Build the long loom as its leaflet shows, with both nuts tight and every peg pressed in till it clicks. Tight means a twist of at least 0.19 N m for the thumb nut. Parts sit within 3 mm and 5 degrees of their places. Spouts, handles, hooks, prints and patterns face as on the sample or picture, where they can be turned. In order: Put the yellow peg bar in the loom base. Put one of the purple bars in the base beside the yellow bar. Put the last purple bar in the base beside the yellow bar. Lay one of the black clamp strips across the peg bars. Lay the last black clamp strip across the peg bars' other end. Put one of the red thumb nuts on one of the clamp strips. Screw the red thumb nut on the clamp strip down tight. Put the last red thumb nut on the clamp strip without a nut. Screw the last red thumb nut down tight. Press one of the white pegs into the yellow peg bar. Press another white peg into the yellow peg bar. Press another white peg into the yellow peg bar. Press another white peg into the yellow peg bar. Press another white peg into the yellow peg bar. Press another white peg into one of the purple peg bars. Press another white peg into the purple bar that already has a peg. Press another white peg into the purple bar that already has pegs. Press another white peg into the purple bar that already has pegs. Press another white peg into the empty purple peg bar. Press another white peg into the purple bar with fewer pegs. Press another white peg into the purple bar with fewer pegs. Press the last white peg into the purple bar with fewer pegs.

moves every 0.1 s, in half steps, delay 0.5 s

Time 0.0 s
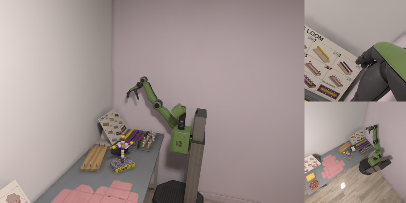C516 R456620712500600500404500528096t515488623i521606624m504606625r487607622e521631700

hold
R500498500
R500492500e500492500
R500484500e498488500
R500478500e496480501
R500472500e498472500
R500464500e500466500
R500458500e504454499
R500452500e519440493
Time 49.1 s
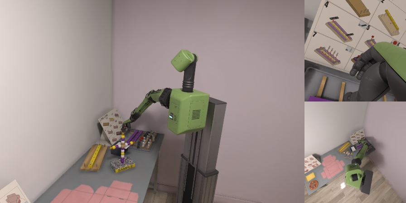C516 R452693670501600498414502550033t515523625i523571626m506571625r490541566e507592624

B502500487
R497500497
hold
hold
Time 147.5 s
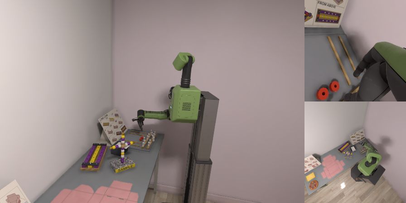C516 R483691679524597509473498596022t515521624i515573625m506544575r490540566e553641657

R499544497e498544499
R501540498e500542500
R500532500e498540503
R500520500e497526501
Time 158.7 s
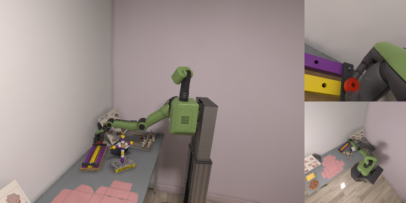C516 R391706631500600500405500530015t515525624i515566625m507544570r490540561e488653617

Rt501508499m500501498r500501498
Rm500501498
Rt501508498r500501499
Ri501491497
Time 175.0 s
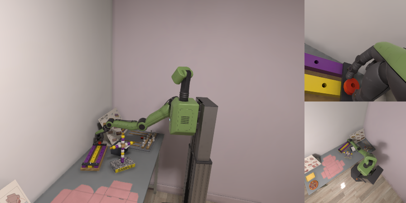C516 R391706631500600500405500530007t503530625i528559625m507545569r490542562e488653617

Rt504498500i496502500
Rt502496499i498504500
Rt500494500i499506500
Rt497496500i503504500
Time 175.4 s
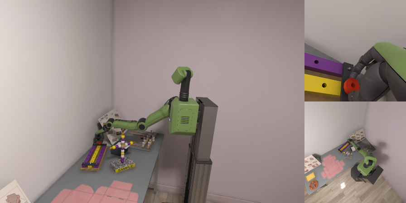C516 R391707631500600500405500530012t511527624i520563625m507545569r490542562e488653617

Rt490499500i509501500
Rt485505500i515495500
Rt485508500i515492500
Rt491509500i508492500
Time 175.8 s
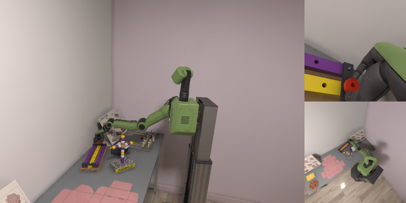C516 R391707631500600500405500530017t515524624i515566625m507545569r490542562e488653617

Rt501511500i500490499
Rt508513499i494488497
Rt510512498i493488496
Rt510507499i494492497
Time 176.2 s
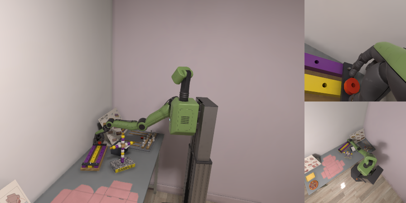C516 R391706631500600500405500530018t503523624i527567625m507545569r490542562e488653617

Rt510506499i494493497
Rt511506499i494493497
Rt511507498i493493496
Rt512508498i493493497
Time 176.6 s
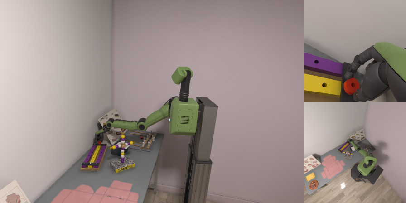C516 R392707631500600500405500530003t500533624i530557624m507545569r490542562e488653617

Rt513509497i493492496
Rt512510497i493491496
Rt511511497
Rt509512497i497489497
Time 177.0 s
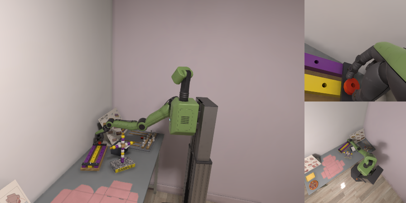C516 R391707631500600500405500530007t503530624i528559625m507545569r490542562e488653617

Rt503497500i498503500
Rt501495499i499506500
Rt499495500i501505500
Rt493498500i506503500
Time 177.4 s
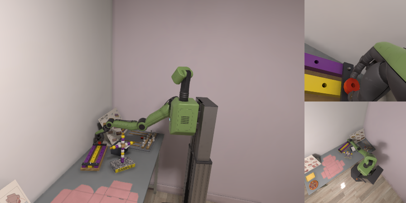C516 R391707631500600500405500530013t511526624i519564625m507545569r490542562e488653617

Rt487502500i513498500
Rt484507500i516493500
Rt488509500i511492500
Rt497510500i503490499
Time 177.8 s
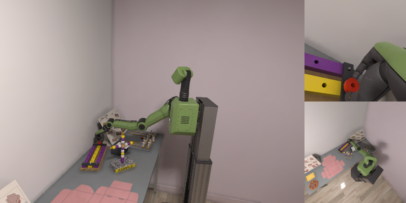C516 R391706631500600500405500530018t515523624i516568625m507545569r490542562e488653617

Rt506512500i496489498
Rt510513499i492487497
Rt511507500i494491498
Rt510507499i494492497
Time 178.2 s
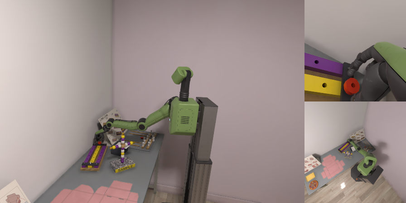C516 R391706631500600500405500530015t500525624i531565625m507545569r490542562e488653617

Rt511506499
Rt511507498i493493496
Rt513508498i493493496
Rt513509497i492492496
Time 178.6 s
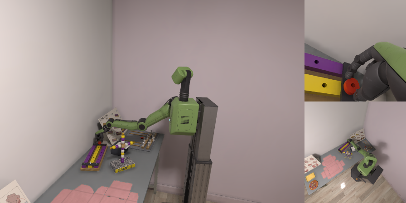C516 R391706631500600500405500530004t500532625i530558625m507545569r490542562e488653617

Rt513510497i493491496
Rt512511497i494490497
Rt510512497
Rt505499500i497502500
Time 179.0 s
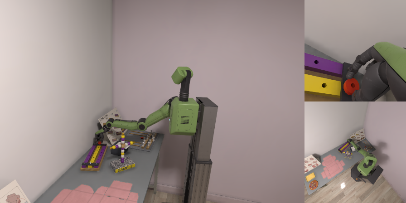C516 R391707631500600500405500530008t503529624i527560625m507545569r490542562e488653617

Rt502496500i498504500
Rt500495500i499505500
Rt496497500i504503500
R500500500t489501500i511499500
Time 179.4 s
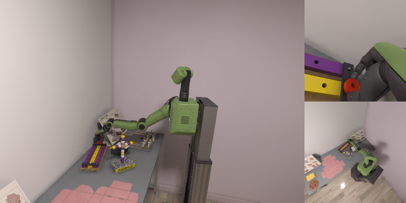C516 R391707631500600500405500530014t512525624i517564625m507545569r490542562e488653617

Rt484506500i515494500
Rt485509500i513492500
R500500500t493509499i506492499
Rt503511499i499490498
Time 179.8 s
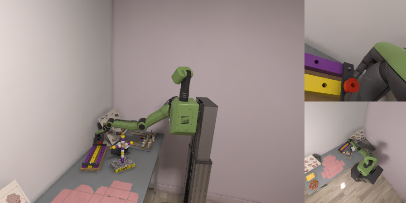C516 R391707631500600500405500530021t515521625i515569625m507545569r490542562e488653617

Rt510513499i494488497
Rt512508500i494490498
hold
Rt511507499i494492497
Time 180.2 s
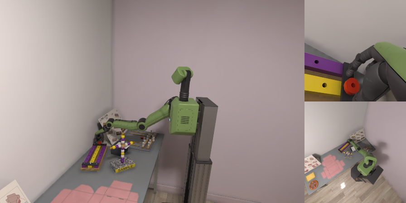C516 R391707631500600500405500530013t497526625i532563625m507545569r490542562e488653617

Rt511507498i493492496
Rt512508498i492493496
Rt512509497i492492496
Rt512510497i493491496
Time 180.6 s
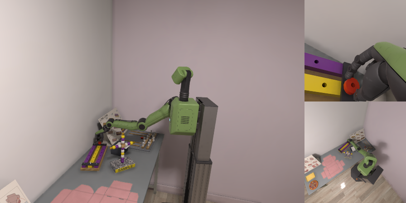C516 R392707631500600500405500530004t500532625i530558625m507545569r490542562e488653617

Rt511511497i494490496
Rt510512496
Rt504499500i496502500
Rt502497500i498504500
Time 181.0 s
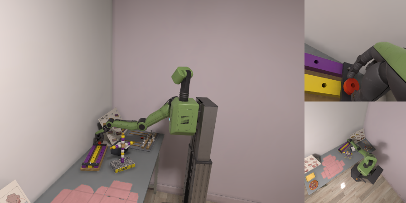C516 R391707631500600500405500530010t505528625i525561625m507545569r490542562e488653617

Rt501495500i499506500
Rt499496500i502504500
Rt492498500i508501500
Rt486503500i514496500
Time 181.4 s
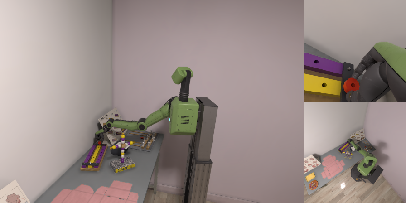C516 R391707631500600500405500530013t514526624i516564625m507545569r490542562e488653617

Rt484508500i515493500
Rt490509500i510492500
Rt499511500i502491499
Rt507512499i495488497
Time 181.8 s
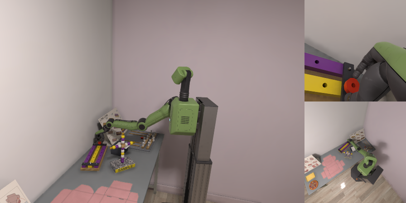C516 R391707631500600500405500530021t514521624i516569625m507545569r490542562e488653617

Rt510513498i492487496
Rt510507499i494492497
Rt510506499
Rt511506499i494493497
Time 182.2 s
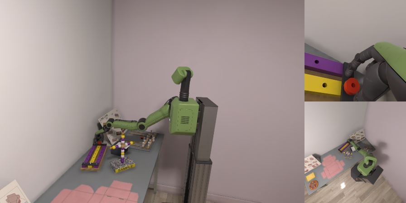C516 R391707631500600500405500530010t497528625i533562625m507545569r490542562e488653617

Rt512507499i494493497
Rt512508498i492493497
Rt513509497i493493496
Rt512510497i493492496
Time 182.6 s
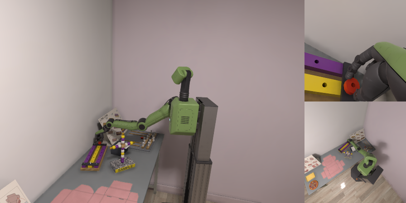C516 R391707631500600500405500530004t501532624i529557624m507545569r490542562e488653617

Rt511511496i495490496
hold
Rt503498499i498503500
Rt501495500i499506500
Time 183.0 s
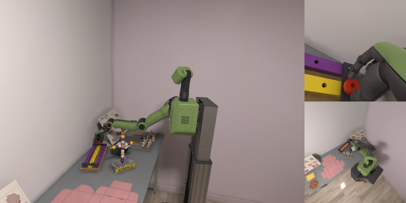C516 R391707631500600500405500530010t506528625i524561625m507545569r490542562e488653617

Rt500495500i500506500
Rt495497500i505503500
Rt488501500i512499500
Rt484506500i516494500
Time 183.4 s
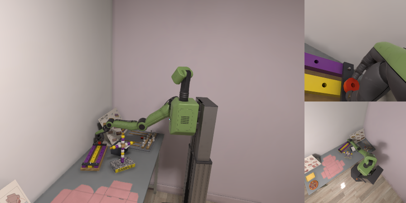C516 R391707631500600500405500530013t515526624i516564625m507545569r490542562e488653617

Rt486508500i513492500
Rt495510500i505491500
Rt504512500i496489499
Rt510513499i492487497
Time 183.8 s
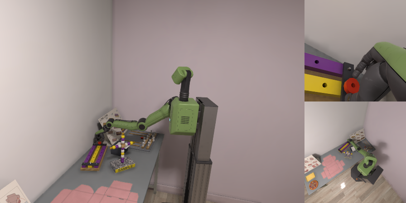C516 R391707631500600500405500530021t512521624i519569625m507545569r490542562e488653617

Rt511508500
Ri495492497
Rt510506499i494493497
Rt511506498i493493496
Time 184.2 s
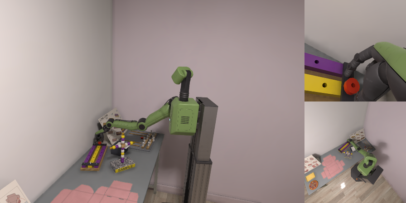C516 R391707631500600500405500530008t498530624i533560625m507545569r490542562e488653617

Rt512507498i492493496
Rt513508497i493492496
Rt512510497i493492496
Rt512511497
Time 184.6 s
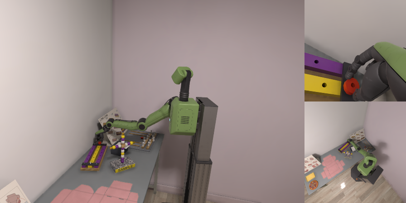C516 R391707631500600500405500530004t501532625i530558625m507545569r490542562e488653617

Rt510512497i496489497
Rt504499500i496502500
Rt503496500i498504500
Rt501495500i499505500
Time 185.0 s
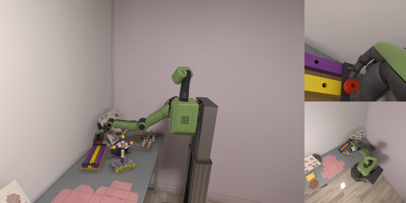C516 R391707631500600500405500530011t507527624i522562625m507545569r490542562e488653617

Rt498496500i503504500
Rt490500500i509500500
Rt485505500i515495500
Rt484508500i514492500
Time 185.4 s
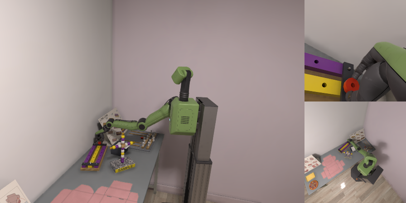C516 R391707631500600500405500530015t514524624i516566625m507545569r490542562e488653617

Rt491509500i508492500
Rt501511499i500490498
Rt509513499i494488497
Rt510512498i492488496
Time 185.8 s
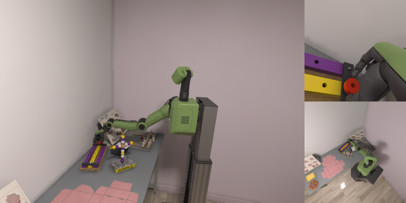C516 R391707631500600500405500530021t509521625i522569625m507545569r490542562e488653617

R500500500t511507500i494492498
Rt511506499i494492497
Rt511507499i494492497
Rt512507498i493492496
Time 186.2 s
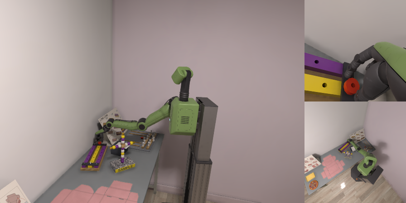C516 R391707631500600500405500530005t499532624i531558624m507545569r490542562e488653617

Rt513508498i493492496
Rt513509497i493492496
Rt513511497i494491496
Rt512512496i495490496
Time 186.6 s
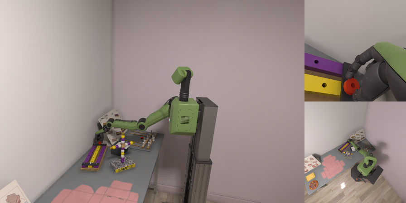C516 R391707631500600500405500530006t502531624i528559625m507545569r490542562e488653617

hold
Rt502498500i497502500
Rt500495500i499505500
Rt498495500i501505500
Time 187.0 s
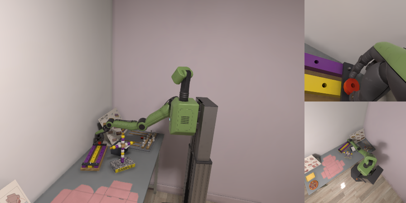C516 R391707631500600500405500530012t507527624i522563625m507545569r490542562e488653617

Rt493498500i507502500
Rt487503500i513498500
Rt484507500i515493500
Rt488509500i511492500
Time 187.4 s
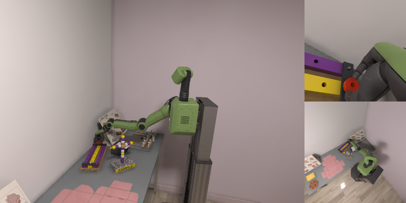C516 R391707631500600500405500530016t515524624i516566625m507545569r490542562e488653617

Rt497510500i503491500
Rt506512499i496489498
Rt510513499i492487497
Rt511507500i494491497
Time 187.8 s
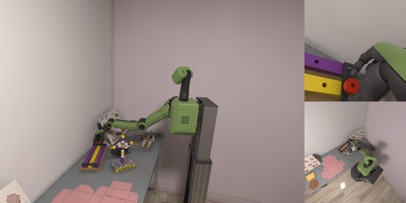C516 R391707631500600500405500530019t506522624i525568625m507545569r490542562e488653617

Rt510506500i494492497
Rt511506499i494493497
Rt511507498i493493496
Rt512508497i493493496
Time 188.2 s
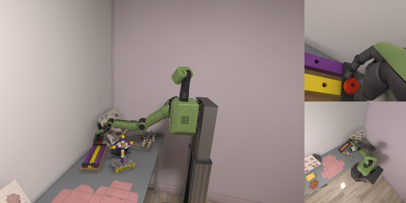C516 R392707631500600500405500530003t500533624i531557625m507545569r490542562e488653617

Rt512509497i493492496
Rt512510497i494491496
Rt511511497i495490497
Ri496490497
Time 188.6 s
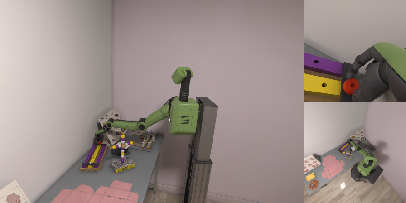C516 R391707631500600500405500530007t503530625i528559625m507545569r490542562e488653617

Rt503498500i497502500
Rt501495500i498505500
Rt500494500i500506500
Rt496496500i504504500
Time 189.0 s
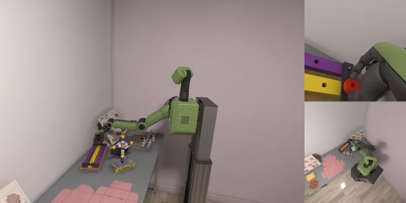C516 R391707631500600500405500530012t511526624i520563625m507545569r490542562e488653617

Rt489500500i511500500
Rt484506500i515494500
Rt485509500i514492500
Rt493510499i506491499
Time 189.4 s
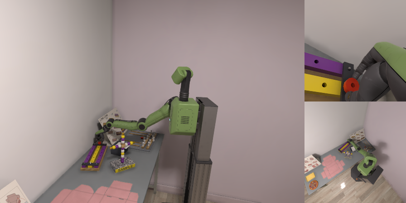C516 R391707631500600500405500530017t515523624i515567625m507545569r490542562e488653617

Rt503511499i499490498
Rt509513499i493487497
Rt511508500i493490498
Rt510506500
